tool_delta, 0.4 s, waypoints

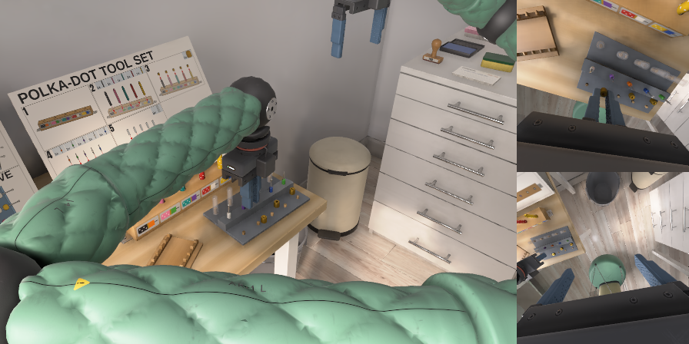R 199 312 866, 0 100 0, 76 0 65, 110. L -12 552 669, 0 100 0, 59 0 81, 12. Camera 620, 0 59 81, 100 -1 0

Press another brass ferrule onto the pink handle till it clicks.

R500500500500500500500 L528484431500500505488
